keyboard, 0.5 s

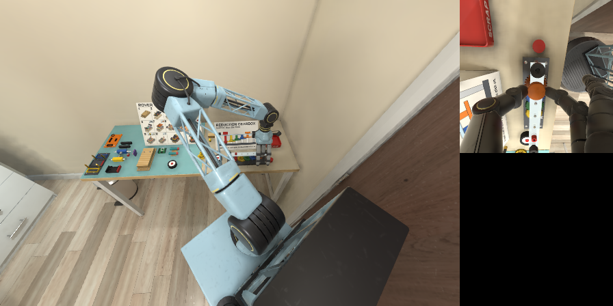R 191 738 635, 0 100 -5, 4 -5 -100, 29, tips 0 -27 175, 30 96 176, 0 25 177, -30 97 176. Base. Camera 1635, 0 77 64, 100 0 0

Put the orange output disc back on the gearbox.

> x15
